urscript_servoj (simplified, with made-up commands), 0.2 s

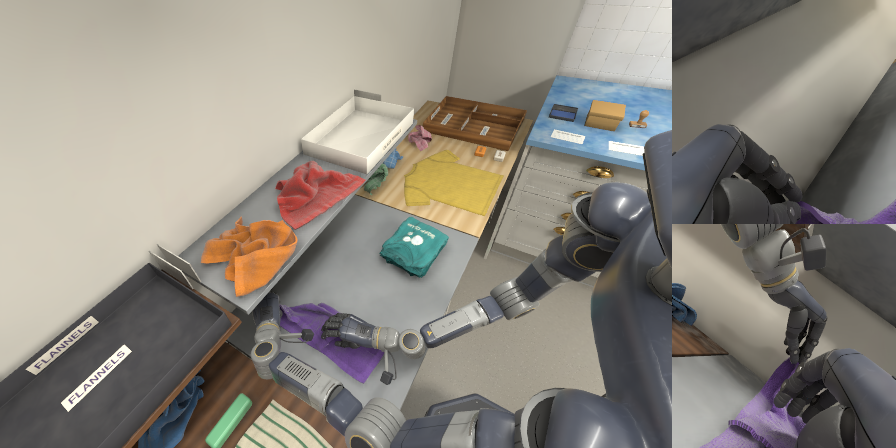R joints -3 16 -52 65 -84 -34 103, 556 81 46, 68 18 -71, 68 19 70, 36, tips 15 21 125, 21 72 125, 4 73 125, -12 73 121, -28 75 109. L joints 12 54 -30 24 103 -43 -92, 742 98 107, 40 -40 -82, -58 58 -57, 0, tips 14 -41 125, 22 -53 126, 4 -53 125, -13 -47 122, -28 -49 110. Torso joints 640. Base. Camera 241 406 978, 43 -56 -71, -84 -54 -8
right: servoj([-0.0441, 0.2788, -0.9011, 1.1414, -1.4599, -0.6018, 1.7987])
right: rq_move(159)
right: set_thumb([0.015, 0.021, 0.125])
right: set_index([0.021, 0.072, 0.125])
right: set_middle([0.004, 0.073, 0.125])
right: set_ring([-0.012, 0.073, 0.121])
right: set_little([-0.028, 0.075, 0.109])
left: servoj([0.2067, 0.9426, -0.5207, 0.4243, 1.8031, -0.7502, -1.6064])
left: rq_move(255)
left: set_thumb([0.014, -0.041, 0.125])
left: set_index([0.022, -0.053, 0.126])
left: set_middle([0.004, -0.053, 0.125])
left: set_ring([-0.013, -0.047, 0.122])
left: set_little([-0.028, -0.049, 0.110])
set_torso([0.640])
set_base([0.000, 0.000, 0.0000])

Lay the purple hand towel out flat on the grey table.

right: servoj([-0.0424, 0.2784, -0.9007, 1.1427, -1.4569, -0.6000, 1.7957])
right: set_thumb([0.015, 0.021, 0.124])
right: set_ring([-0.013, 0.073, 0.121])
right: set_little([-0.028, 0.076, 0.109])
left: servoj([0.2059, 0.9439, -0.5198, 0.4209, 1.8042, -0.7510, -1.6084])
left: set_thumb([0.016, -0.050, 0.121])
left: set_index([0.021, -0.047, 0.123])
left: set_middle([0.004, -0.051, 0.124])
